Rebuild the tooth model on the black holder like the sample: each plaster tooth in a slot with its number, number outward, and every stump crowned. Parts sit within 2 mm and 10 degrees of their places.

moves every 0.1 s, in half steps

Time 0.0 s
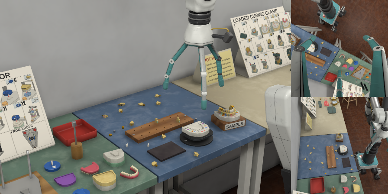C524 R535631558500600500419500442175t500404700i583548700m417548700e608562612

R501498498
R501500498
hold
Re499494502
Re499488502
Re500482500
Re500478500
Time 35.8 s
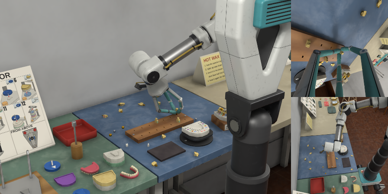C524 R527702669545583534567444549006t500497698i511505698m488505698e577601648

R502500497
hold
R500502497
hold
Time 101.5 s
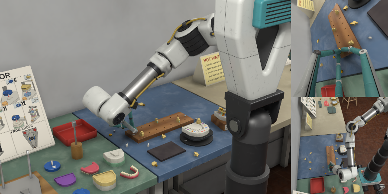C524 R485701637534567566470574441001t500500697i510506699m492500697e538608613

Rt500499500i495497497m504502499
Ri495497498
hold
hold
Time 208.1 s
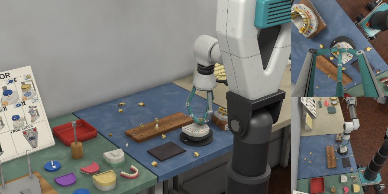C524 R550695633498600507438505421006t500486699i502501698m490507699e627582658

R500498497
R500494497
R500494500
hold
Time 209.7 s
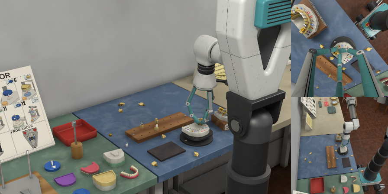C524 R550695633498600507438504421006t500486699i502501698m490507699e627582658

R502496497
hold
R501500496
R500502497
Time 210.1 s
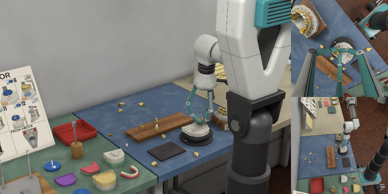C524 R550695633498600507438504421006t500486699i502501698m490507699e628582657

R500504497
R500502497
hold
hold
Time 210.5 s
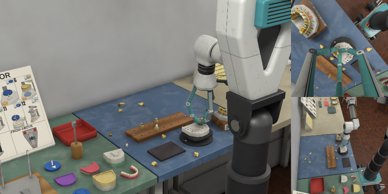C524 R550695633498600507438504421006t500486699i502501698m490507699e628582657

hold
hold
R500498497
R500494497
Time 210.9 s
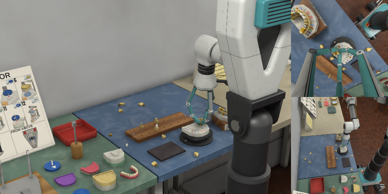C524 R550695633498600507438505421006t500486699i502501698m490507699e627582657

hold
R499496494
R499498494
R499502494
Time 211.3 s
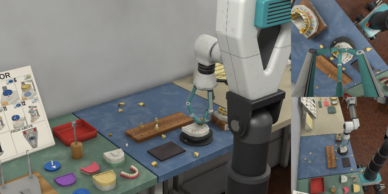C524 R550695633498600507438504421006t500486699i502501698m490507699e628582657

hold
R500502497
hold
R500500497
hold
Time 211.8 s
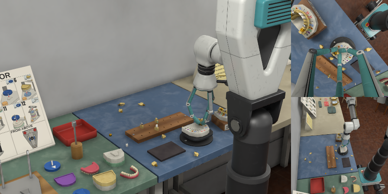C524 R550695633498600507438504421006t500486699i502501698m489507699e627582657

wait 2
R500500497
R500502497
R500504497
R500504497
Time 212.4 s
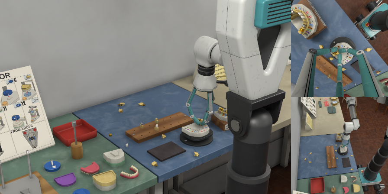C524 R550696633498600507438504421006t500486699i502501698m489507699e627583657

R500504497
R500504497
R500504497
hold
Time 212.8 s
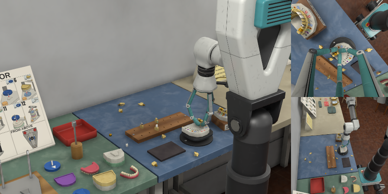C524 R550697633498600507438504421006t500486699i502501698m489507699e627583657

hold
hold
Rt500506499i497498499m505493498
Rt500502499i499499499m502498499
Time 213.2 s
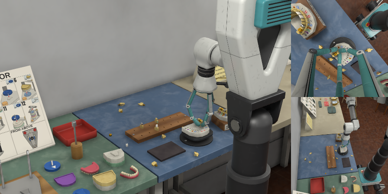C524 R550697633498600507438504421007t500486699i502501698m489507699e627584657

Rt500499500i501500500m499500500
Ri501501500m499501500
Rt500498500i502501500m498501500
Rt500498500i502501500m498501500
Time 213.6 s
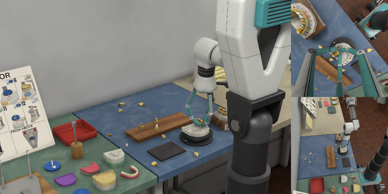C524 R550697633498600507438504421011t500483699i504502698m488508699e627583657

Rt500495500i506504500m495502500
Ri511507500m495502500
Rt500498500i511507501
Rt500501500i508505501m499500500
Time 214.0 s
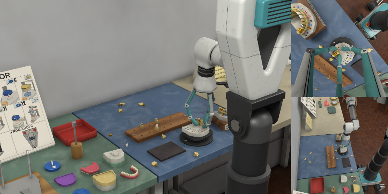C524 R550697633498600507438504421025t500479699i514508698m483510699e627583657

Ri506504502
Ri506504502
Rt500500501
Ri506504502
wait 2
R500490497i506504502
R500480497
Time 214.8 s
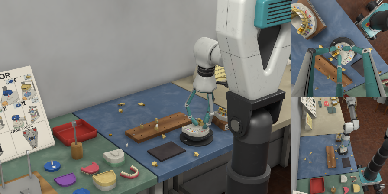C524 R550697633498600507438504421027t500480700i518510699m483510699e627583657

R500464497
R497454498i498499500
R486456499500502500500i496497499
R468464503498504499500e480478507
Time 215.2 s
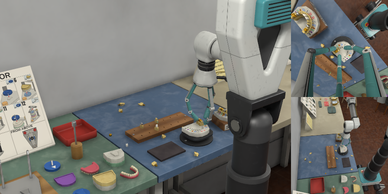C524 R550691633498600507438504422029t500480700i519512700m483510699e628580658

R440478510498508499500e450484510
R415492517497512500500e427490511
R393502520497516500500i499500500
R382508522496516499500
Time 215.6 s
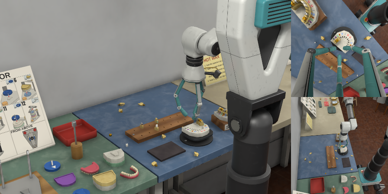C524 R538689636499600506433503425027t500480700i518510700m483510699e617578660

R375512524496516499500
R375514524496516499500
R375516524494516501500
R378516524496516502500
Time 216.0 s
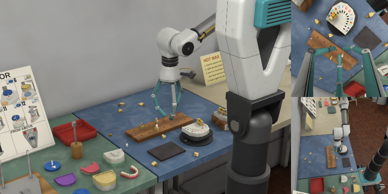C524 R517691640500600503427502432027t500480700i517510700m483510699e598581659

R383520523497516500500
R392522522497516500500e403522473
R414526515497512500500
R437526511499510502500
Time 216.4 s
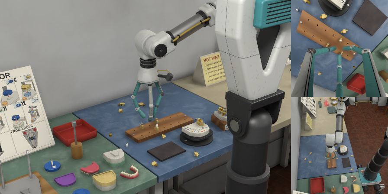C524 R499695644501600500421500438027t500480700i517510700m483510699e582585655

R466520505
R484510501
hold
hold
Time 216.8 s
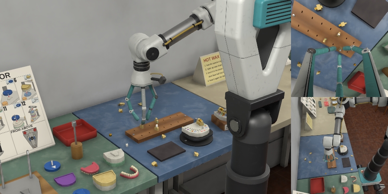C524 R495698645500600500420500440027t500480700i517510700m483510699e578587653

hold
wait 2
R501510498
R502520497
R502528497
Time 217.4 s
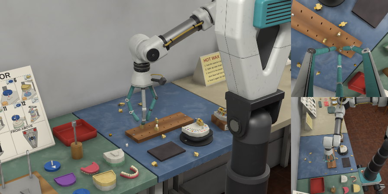C524 R495700645500600500420500440027t500480700i517510700m483510699e578588653

R501526496
R501522496
R500514497
hold
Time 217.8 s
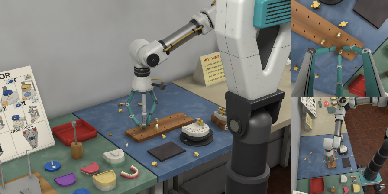C524 R495704645500600500420500440027t500480700i517510700m483510699e578590652

R500502497
hold
Rt500504500i497498500m502499501
Rt500506500i495497500m503498501
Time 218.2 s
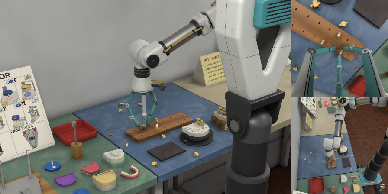C524 R495704645500600500420500440025t500481700i516510700m483510699e578591652

Rt500506500m504498500
Rt500506500i495497500m505497500
Rt500506500i495497500m505497500
Rt500506500i499500500m501500500
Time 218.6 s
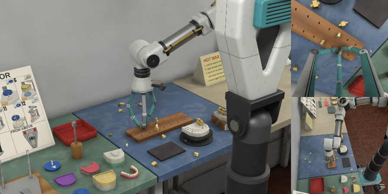C524 R495704645500600500420500440013t500490700i512506700m487507700e578591652

Rt500506500
Rt500501500i496498499m504499499
Rt500504498i491495497m510495497
Rt500507496i486492495m514492495
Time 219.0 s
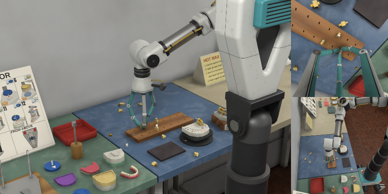C524 R495704645500600500420500440009t500495699i512506700m487506700e578591652

hold
Rt500505498i487494495m513494495
hold
hold
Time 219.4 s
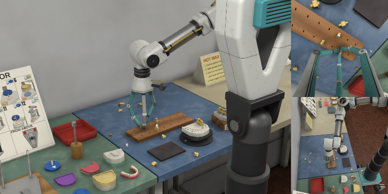C524 R495704645500600500420500440007t500496698i511505700m488506700e578591652

R501494498i487495495
R501488498
R501480498
R500472497
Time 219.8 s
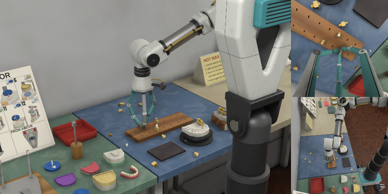C524 R495703645500600500420500440007t500496698i511505700m488506700e578590652

R502460497500504500500
R508450496500510500500
R527438490500530500500m514497496e533464520
R546430485501552498500i487496496
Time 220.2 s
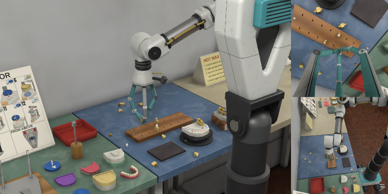C524 R497696645500600500416500445006t500497698i511504700m488505700e581586654

R571434478503574500500
R586444475502588501500t500503499i486497495m514496495
R598458473502596501500
R602466471502600501500e601496515
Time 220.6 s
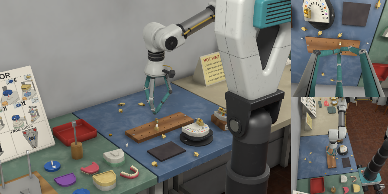C524 R510686642499600502401499488006t500497698i511504700m488505700e595582658

R603472469502600501500e604500510
R604476470503600502500e604504505
R606480469502600504500e606508499
R606484469502600504500t500502499
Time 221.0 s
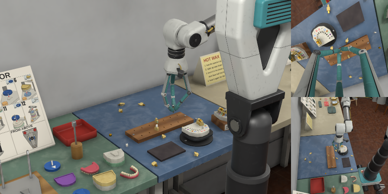C524 R527683637499600503410497543006t500497698i511504700m488505700e612583659

R603490469500600503500i486497495
R599498471500600503500
R590516473500594503500
R578532476502584504500m515496495
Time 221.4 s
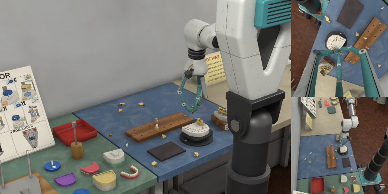C524 R543682633499600505447495585006t500497698i511504700m488505700e628586656

R556544482502562504500
R534548488502538501500t500502500e534524485
R515536494500518500500i485498495
hold
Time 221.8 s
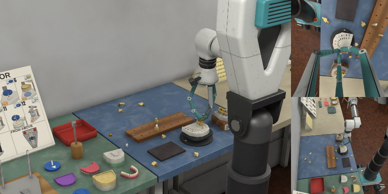C524 R551690630499600506473494596006t500496699i511504700m488505700e635591654

R501506496500502500500
hold
hold
Rt500501499
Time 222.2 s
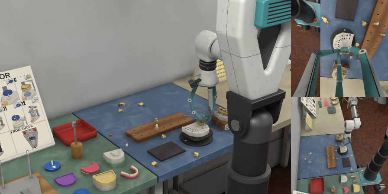C524 R551691630499600505474494596006t500497699i511505700m488505700e635592653

hold
hold
Rm515497495
Rt500501500
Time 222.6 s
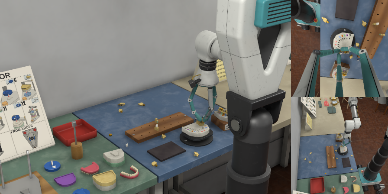C524 R551691630499600505474494596006t500496698i511505700m488505700e635592653

hold
hold
R496506499501502498500
R494514501500502497500
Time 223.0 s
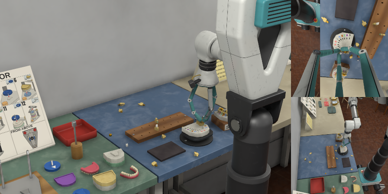C524 R551691630499600506474494596006t500496698i511505700m488505700e635592653

R493518500
R496516499
R497510500
R499506502
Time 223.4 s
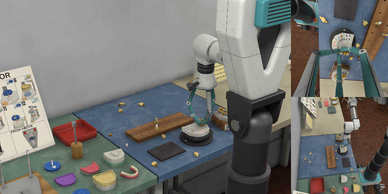C524 R550694631500600505474495597006t500496698i511505700m488505700e633593653

R499504502
R498504499
Rm516497494
R500502497
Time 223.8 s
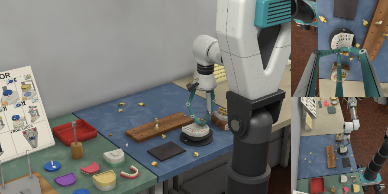C524 R550695631500600505474495597006t500496698i511504700m488505700e633594653

hold
R500500497
hold
hold
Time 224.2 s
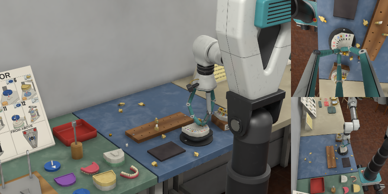C524 R550695631500600505474495597006t500496698i511504700m488505699e633594653

hold
R500500497
R500502497
R500504497
R500504497
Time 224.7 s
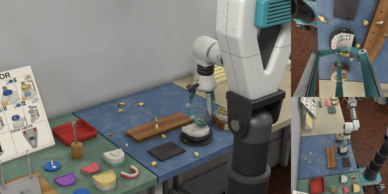C524 R550696631500600505474495597006t500496698i511504700m488505699e633594653

R500504497m515497495
R500504497
hold
hold
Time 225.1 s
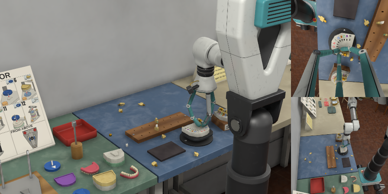C524 R550697631500600505474495597006t500496698i511504700m488505699e633595653

R498500499
hold
hold
hold
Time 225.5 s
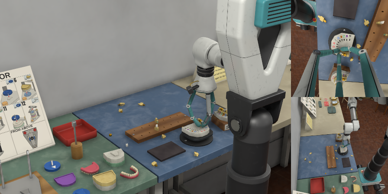C524 R550697631500600505474495597006t500496698i511504700m488505699e632595653

hold
hold
hold
hold
Rt500501500i492499498m508499498
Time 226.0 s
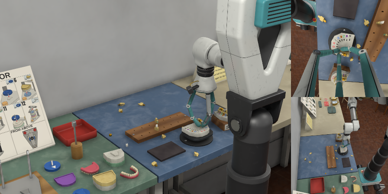C524 R550697631500600505474495597006t500496699i511504700m488505699e632595653

Rt500501500i500500501m500500501
Rt500499500i501501500m499501500
Rt500498500i501501500
Rt500497500i502501500m499501499
